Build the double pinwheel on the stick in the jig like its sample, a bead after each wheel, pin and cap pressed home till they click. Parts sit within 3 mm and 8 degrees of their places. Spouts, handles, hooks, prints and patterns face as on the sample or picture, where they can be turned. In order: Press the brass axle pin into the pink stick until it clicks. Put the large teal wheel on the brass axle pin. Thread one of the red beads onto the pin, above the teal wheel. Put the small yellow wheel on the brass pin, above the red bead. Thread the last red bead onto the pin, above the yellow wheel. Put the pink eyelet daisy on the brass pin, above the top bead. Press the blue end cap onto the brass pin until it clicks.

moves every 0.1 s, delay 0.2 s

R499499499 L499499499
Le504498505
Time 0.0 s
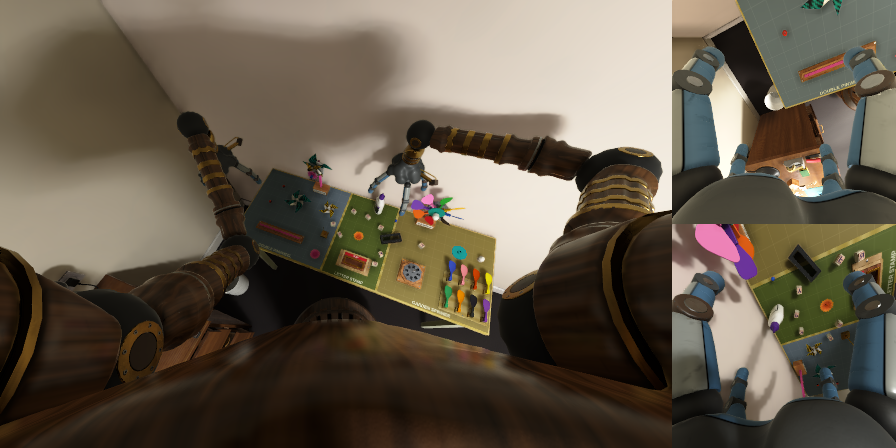C565 R563692379500600500400500495195t500390679i609500679m500609679r391500679e640590316 L390691387500600500600500505196t500610679i610500679m500390679r390500679e429656296

Le510498507
L500499499e514498509
Le517498511
R500498499e499503502 L500499499e519499513
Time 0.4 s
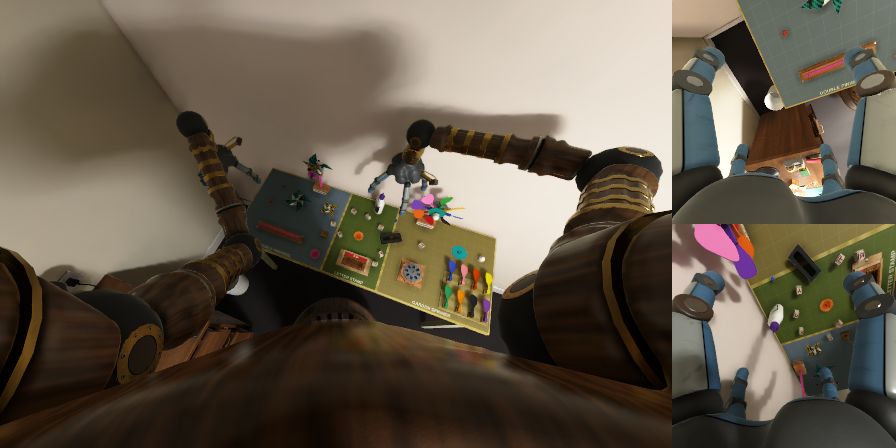C565 R563691379500600500400500495195t500390679i609500679m500609679r391500679e640590316 L390691387500600500600500505196t500610679i610500679m500390679r390500679e431655297

Re500504502 Le520499514
Re500505502 Le520499515
Re500506502 Le519499515
Re500506502 Le519499516
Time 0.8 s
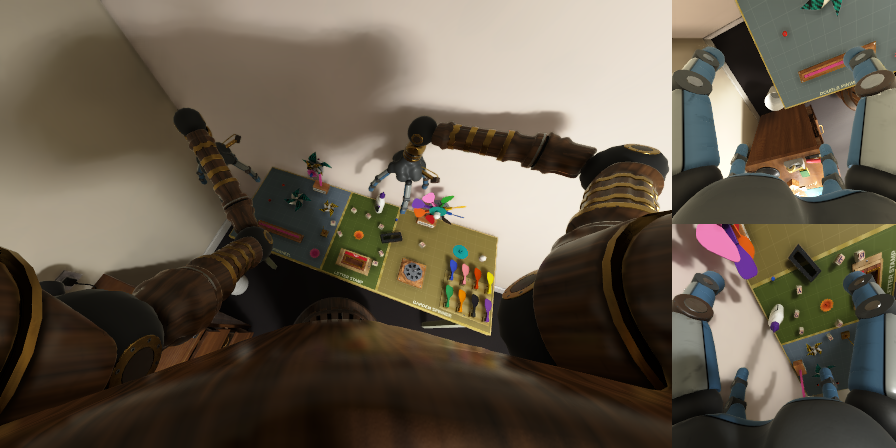C565 R563687379500600500400500495195t500390679i609500679m500609679r391500679e641587316 L390687387500600500600500505196t500610679i610500679m500390679r390500679e441652303

Re500507502 Le519499516
Re500507502 Le518499517
Re500508503 Le517499517
Re500509502 Le516500517
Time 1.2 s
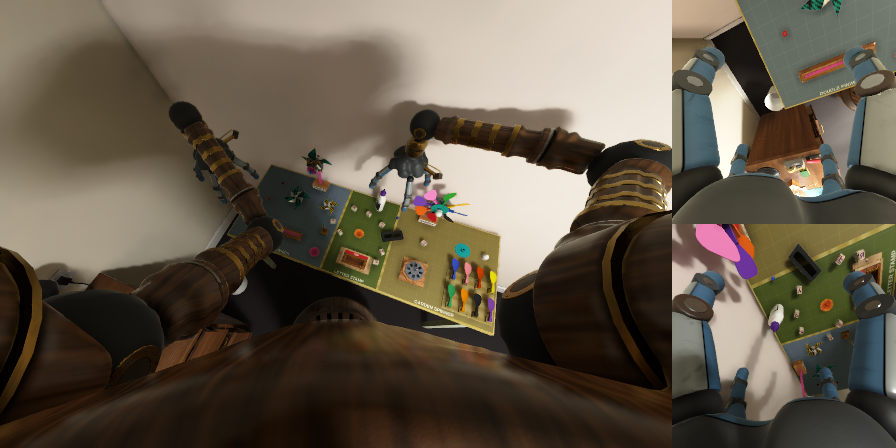C565 R563682379500600500400500495195t500390679i609500679m500609679r391500679e642585316 L390682387500600500600500505196t500610679i610500679m500390679r390500679e448647307

Re500509502 L499498499e515500517
Re500509503 Le514500517
Re500509503 Le513500516
Re500510502 Le512500516
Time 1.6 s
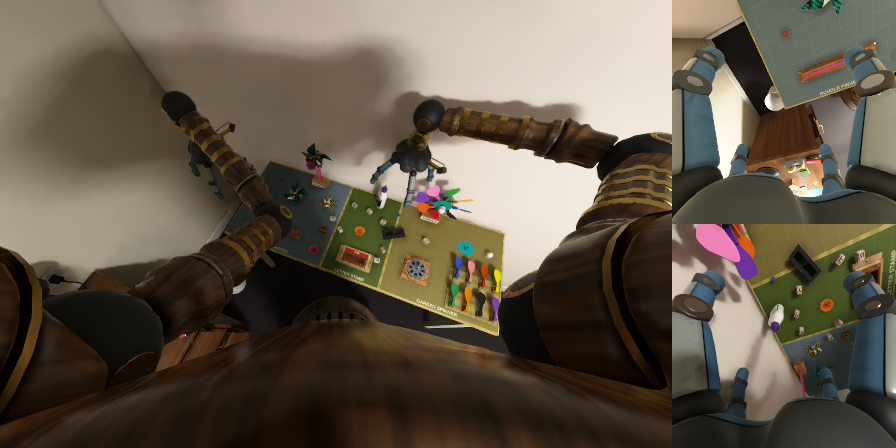C565 R563675379500600500400500495195t500390679i609500679m500609679r391500679e643580316 L390674387500600500600500505196t500610679i610500679m500390679r390500679e455640314

Re500510502 Le512499516
Re500510503 Le511499515
Re500510503 Le510499514
Re500510502 Le509499514
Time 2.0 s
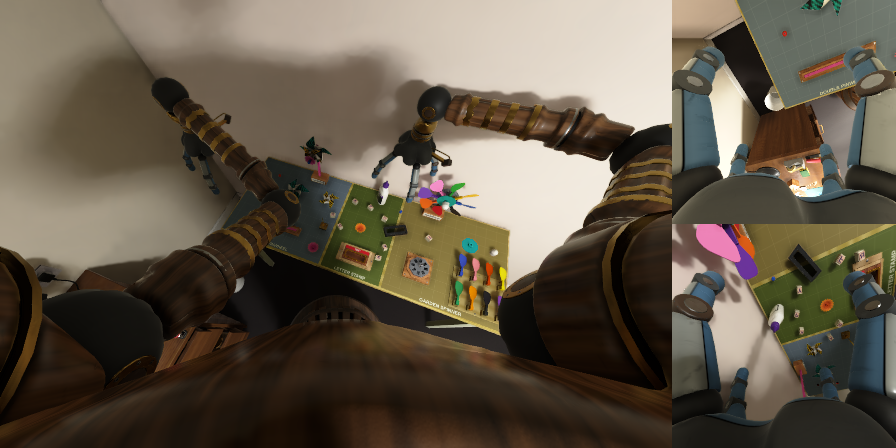C565 R563666379500600500400500495195t500390679i609500679m500609679r391500679e644575316 L390665387500600500600500505196t500610679i610500679m500390679r390500679e461632320

Re500510502 Le508500513
Re499511502 Le508500512
Re499510502 Le506500511
Re499509502 Le505501510
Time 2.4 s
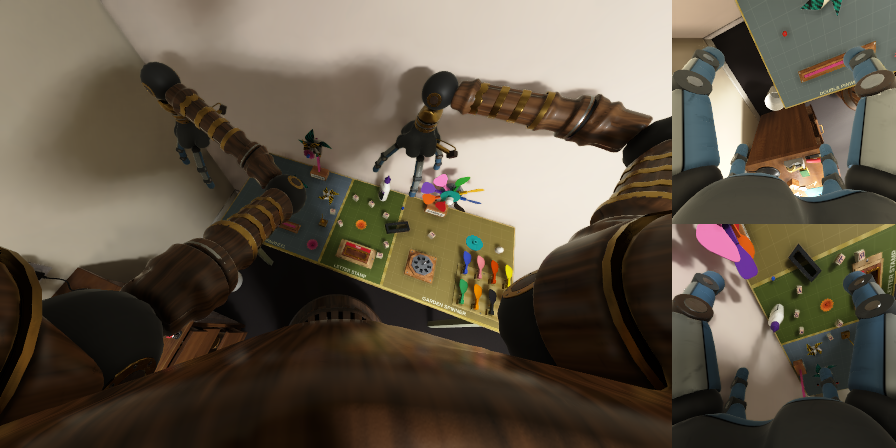C565 R562656379500600500400500495195t500390679i609500679m500609679r391500679e645570316 L390655387500600500600500505196t500610679i610500679m500390679r390500679e467622327

R499499498e499510502 Le505501510
Re499510502 Le505501510
Re499510502 L500500499e504501510
Re498511502 Le504502509
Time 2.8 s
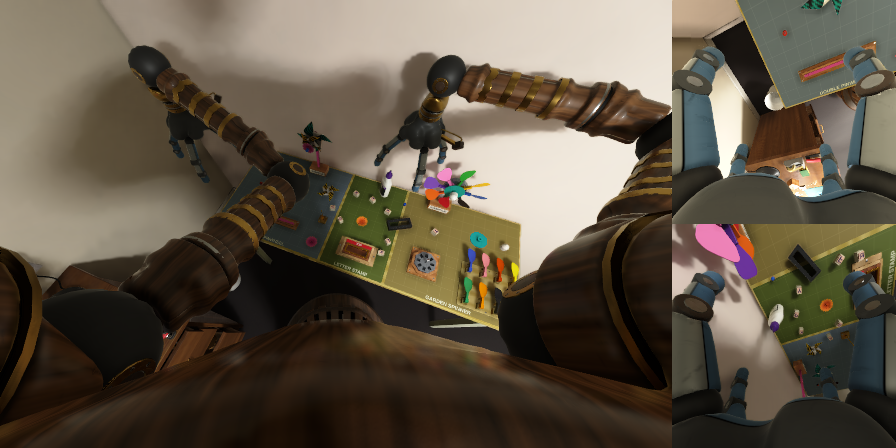C565 R563647379500600500400500495195t500390679i609500679m500609679r391500679e645565316 L390647387500600500600500505196t500610679i610500679m500390679r390500679e469614332

Re498511502 Le503502509
R499499499e498511502 Le503501509
Re498511502 Le502501508
Re498510502 Le502502507
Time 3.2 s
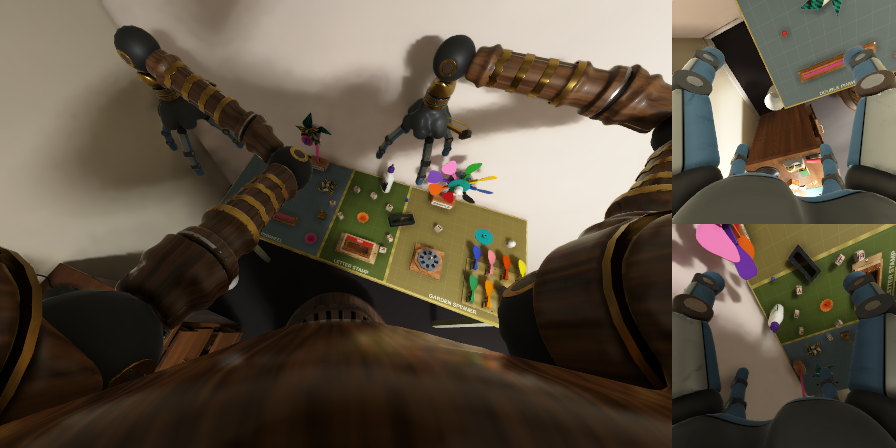C565 R563639379500600500400500495195t500390679i609500679m500609679r391500679e645560316 L390639387500600500600500505196t500610679i610500679m500390679r390500679e471607334

Re498510502 Le501502507
Re498510502 Le501502507
Re498510502 Le501503506
Re498510502 L499500499e500503506
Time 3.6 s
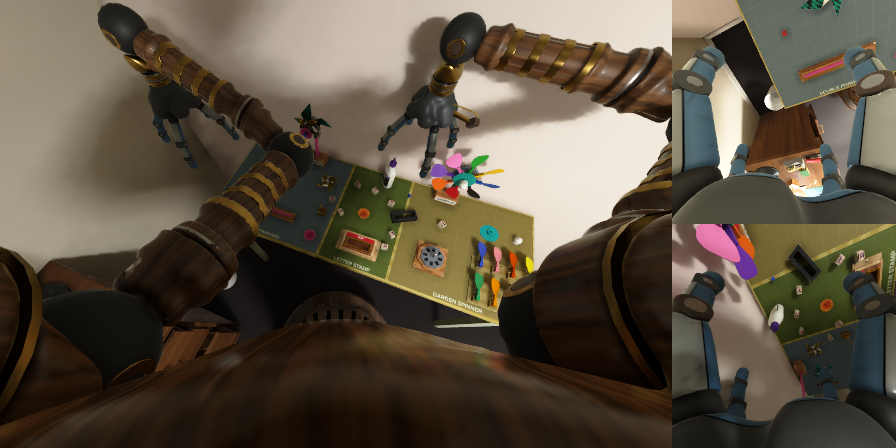C565 R563629379500600500400500495195t500390679i609500679m500609679r391500679e646555315 L390629387500600500600500505196t500610679i610500679m500390679r390500679e473598338

R499500499e498509502 Le500502505
Re498508502 Le500501504
Re498507503 Le500501503
Re498506503 Le500501503
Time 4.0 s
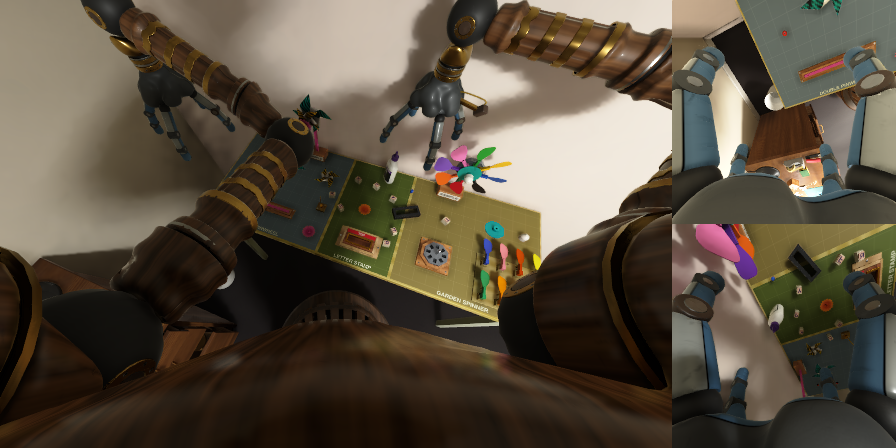C565 R562622379500600500400500495195t500390679i609500679m500609679r391500679e646551315 L390622387500600500600500505196t500610679i610500679m500390679r390500679e473592340

hold
Re498505503 Le499501502
L499501499
Re498505502 Le499501501
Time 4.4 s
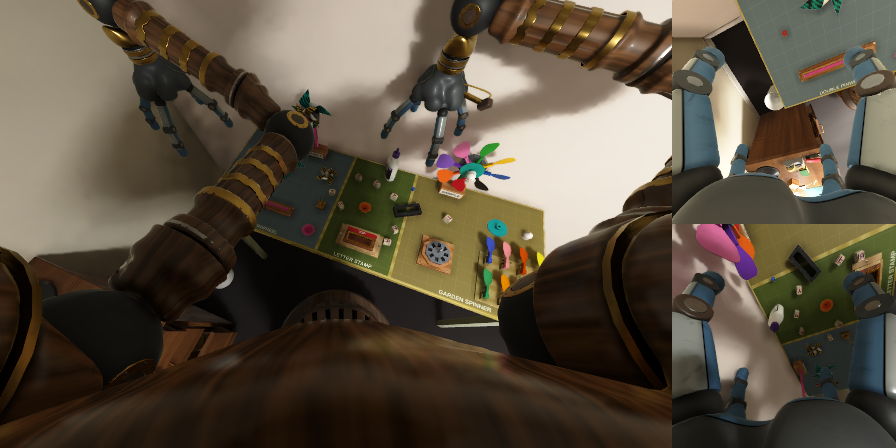C565 R563618379500600500400500495195t500390679i609500679m500609679r391500679e645549315 L390618387500600500600500505196t500610679i610500679m500390679r390500679e473589341

hold
hold
hold
R504500496 L505502496500505500500t500495500i495500500m500505500r505500500e508496499
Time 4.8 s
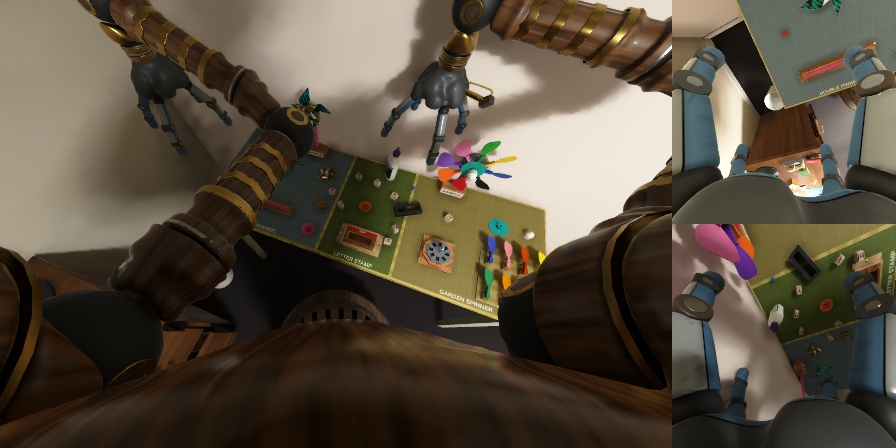C565 R563617379500600500400500495195t500390679i609500679m500609679r391500679e645549315 L390617387500600500600500505196t500610679i610500679m500390679r390500679e474588341

R511500492 L512505494501510500500t500489500i489500500m500511500r511500500e520490496
R521499486 L518506493501514500500t500489500i488500500m500512500r512500500e527486493
R528498481 L522508492500517500500t500491500i489500500m500511500r511500500e530482491
R533499478 L523510491500518500500t500494500i489500500m500511500r511500500e532479489
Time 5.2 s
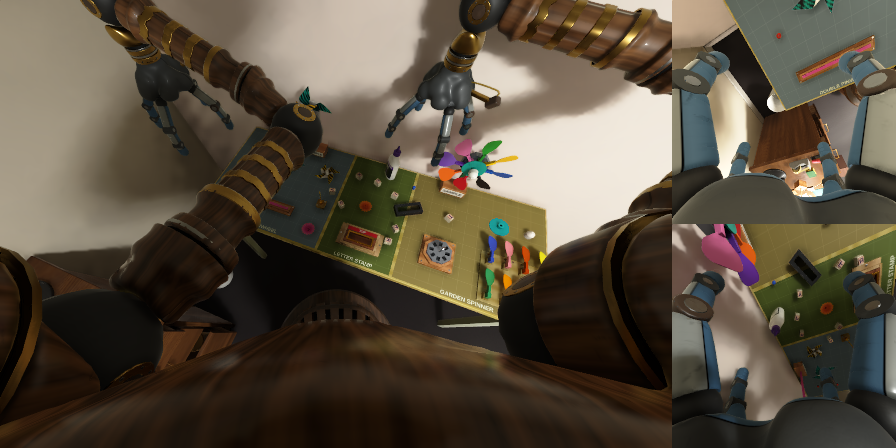C565 R568617376500600500400500495195t500390679i609500679m500609679r391500679e649549310 L395618385500600501600500491179t500599679i599500679m500401679r401500679e482583339

R535500477 L522510492500519501500t500495500i489500500m500511500r511500500e531478488
R536499477 L522510492499519501500t500494500i489500500m500511500r511500500e528476488
R536499477 L522510492499518500500t500493500i489500500m500511500r511500500e527475487
R540502471t500489497 L522510491500518500500t500492500i489500500m500511500r511500500e525480486
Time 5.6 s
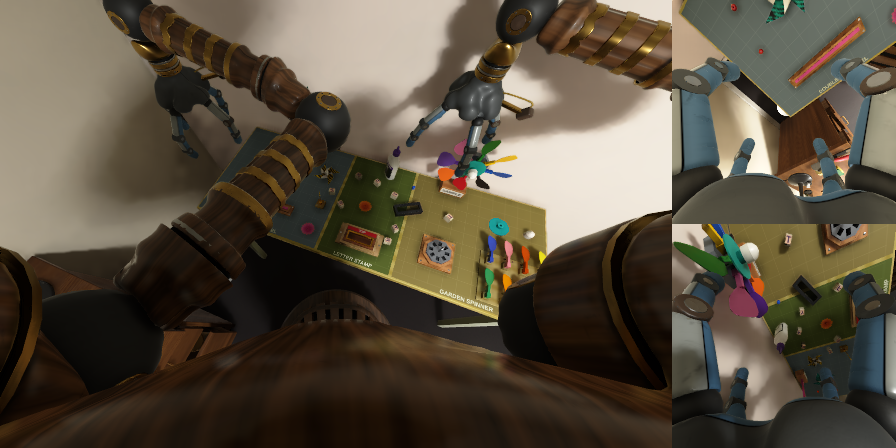C565 R581616368499600501400499494194t500395680i609500679m500609679r391500679e657549298 L404622383500600501594500466160t500592679i587500679m500413679r413500679e492576336

R545502466t500478494 L524508489500518500500t500492500i489500500m500511500r511500500e520494487
R550503460t500465491 L526506488500518501500t500491500i488500500m500512500r512500500e517506487
R503498495501501500500t500455488i499500500m500499500r501500500 L501495496501498500500t500491500i488500500m500512500r512500500 B500500500
R502499496500500500500t500453485 Lt500491500i488500500m500512500r512500500
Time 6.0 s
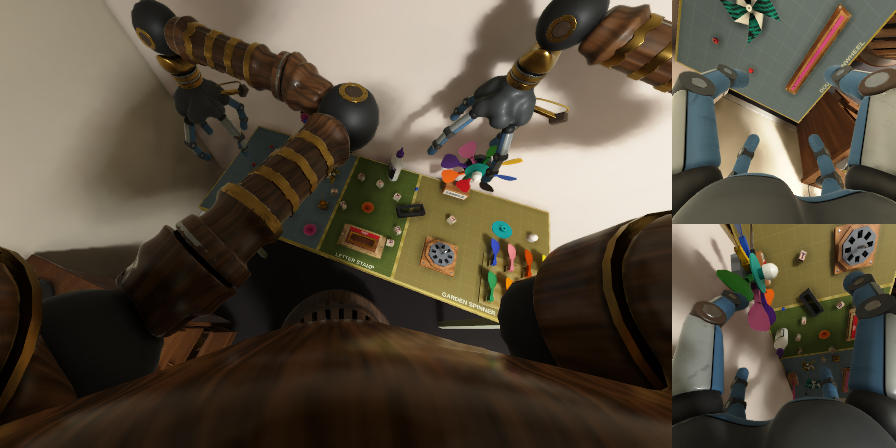C565 R592615362499600505402500480170t500420686i609500679m500609679r391500679e665550281 L417628378500600501578500438133t500581679i572500679m500428679r428500679e508568325

Rt500475489i499500500m500499500r501500500 Lt500491500i488500500m500512500r512500500
Rt500506502 Lt500489500i488500500m500512500r512500500
Rt500515507 Lt500488500i487500500m500512500r512500500
R497499502500502500500t500514506 L497501501500500500500t500488500i487500500m500513500r513500500
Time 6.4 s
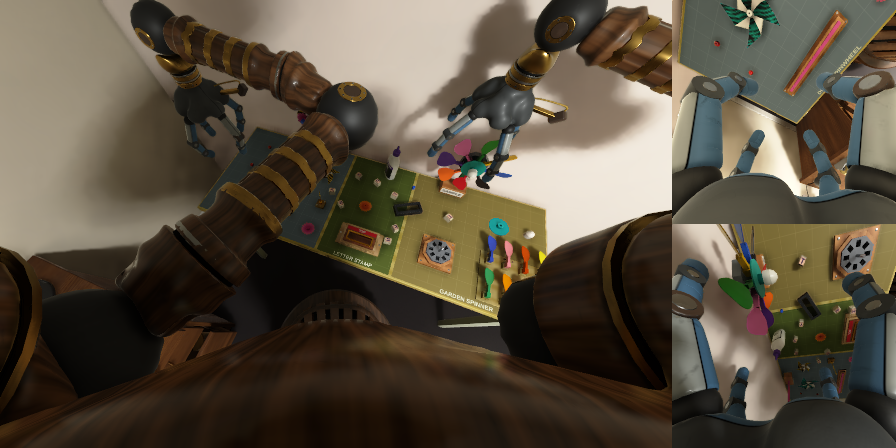C564 R591615364498600505403500477195t500375672i608500679m500608679r392500679e663552284 L413626380500600501583500445109t500570679i559500679m500441679r441500679e503567330

Lt500487500i487500500m500513500r513500500
Rt500508502 Lt500487500i487500500m500513500r513500500
Rt500507502 Lt500487500i487500500m500513500r513500500
Rt500508502 L499499498t500487500i487500500m500513500r513500500
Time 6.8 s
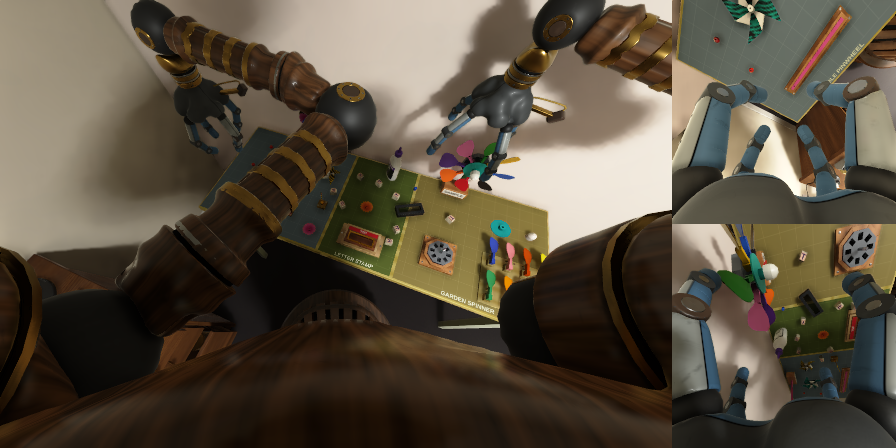C565 R591615364499600505402500480195t500388678i608500679m500608679r392500679e663551284 L413627380500600501583500445077t500553679i543500679m500457679r457500679e503568330

Lt500487499i486500499m500513499r513500499
Rt500508503 Lt500487499i493500499m500508499r508500499
Lt500487499i494500499m500506499r506500499
Rt500508503 Lt500489500i496500500m500505500r505500500
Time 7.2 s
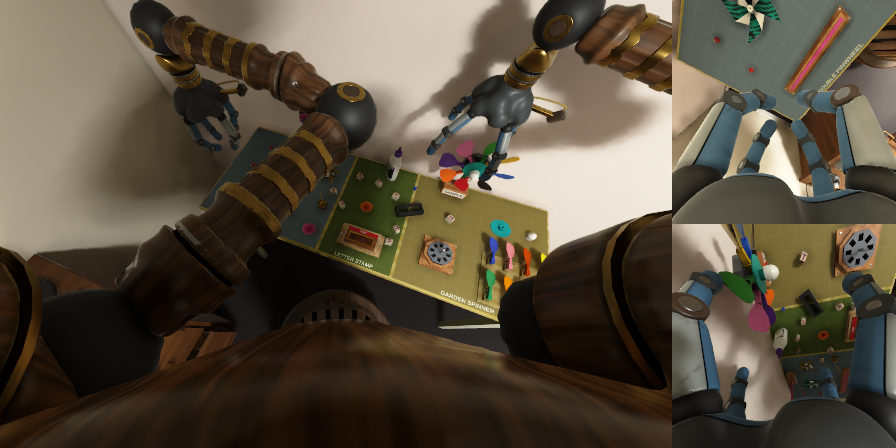C565 R591615364499600505402500480195t500390678i608500679m500608679r392500679e663551284 L413627380500600501583500445042t500534679i526500679m500473679r473500679e503568330

Rt500509503 Lt500499499i494500498m500506498r506500498
Lt500500501i499500500m500501500r501500500
R497498498t500507503i502500500m500502500r498500500 L501500499500501500500t500499500i499500500m500499500r499500500
R498491499t500507503e499494501 L505502497499505500500t500492497i491500496m500509496r509500496
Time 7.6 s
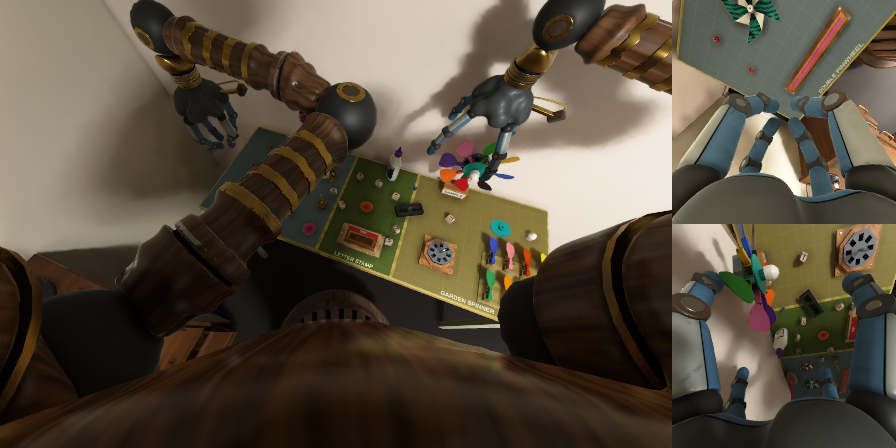C565 R591615364499600505402500480195t500390678i608500679m500608679r392500679e663551284 L413627380500600501583500445029t500527678i522500678m500479678r479500678e503568330

R499483500i501500500m500501500 L511505495499510500500t500497500i500500501m500500501r500500501
R501474500t500502501 L517507493499514500500t500498500i497500499m500503499r503500499
R505472496t500496498 L522509492500517500500t500503502i505500502m500496502r496500502e518506485
R514480484499501500500t500494498 L523510491500518500500t500500501e520505483
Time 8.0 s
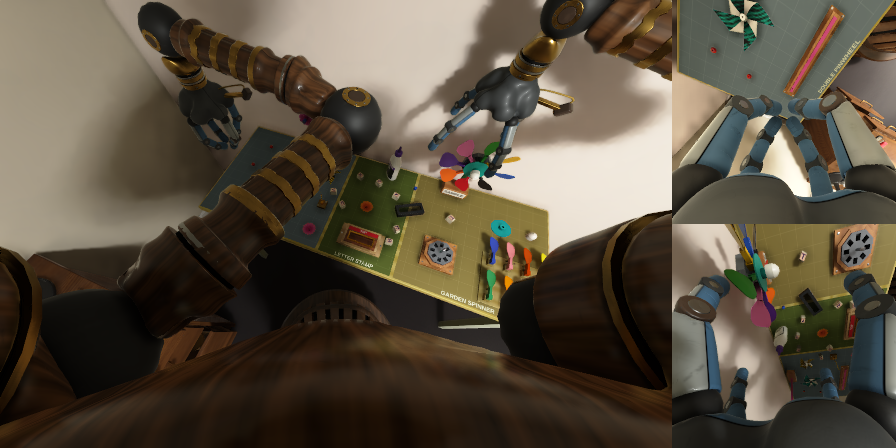C565 R592608365499600505402500480194t500396681i610500679m500610679r390500679e663547284 L418628378500600500575500433022t500522678i519500678m500481678r481500677e507570327

R523489472499502500500 L523509491500518500500
R528494465499502500500 L523509491500518500500
R529496463498502500500e511501456 L523510492500518500500
R528496463e508500456 L523510492500518499500
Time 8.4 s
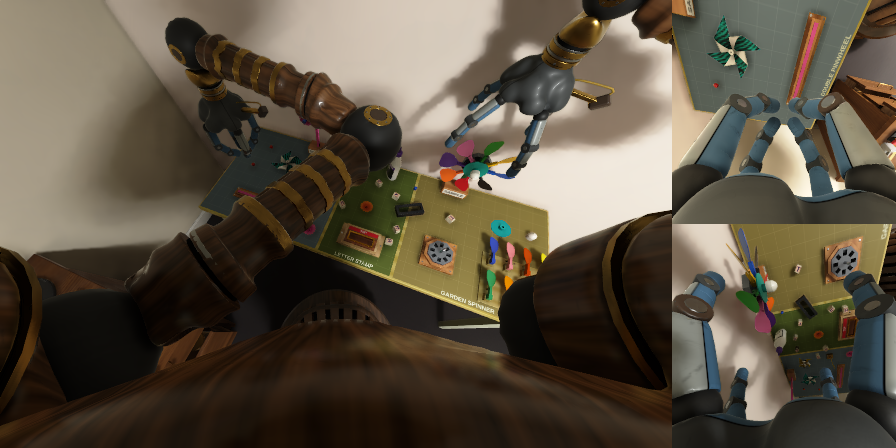C565 R600602356499600505402500482195t500391679i610500679m500610679r390500679e665545276 L427632375500600500556500417025t500523679i522500679m500479678r479500678e514572321

R528496463498502499500e506503457 L522510492500517499500
R529497462498502499500e504504455 L522510492499517500500
R529496463498502500500e502504454 L523509492499518500500
R528496464498502500500e500505456 L523509492500518499500
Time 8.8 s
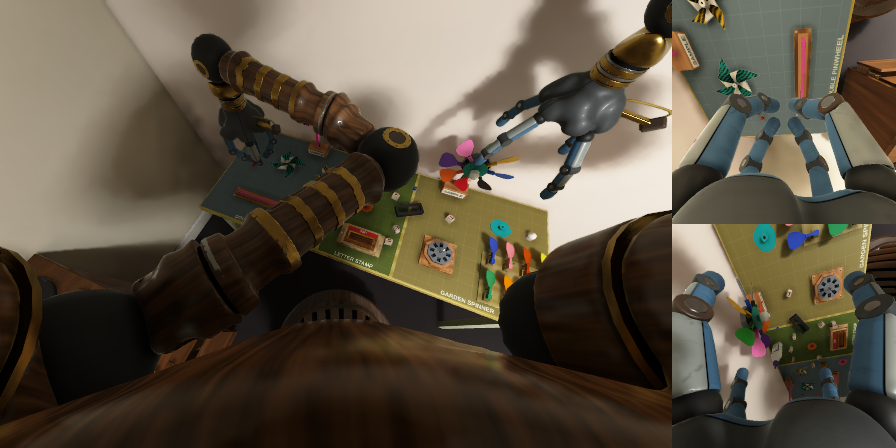C564 R613601340499600502401500484195t500390679i610500679m500610679r390500679e669546255 L438637373500600500531500405024t500522679i522500679m500478678r478500678e521576313

R524497468498502499500e498503464 L522509492500518499500
R517498477e498502474 L522509492500517500500
R510498486 L523509492500517500500
R503498493499500500500 L523509493500518500500
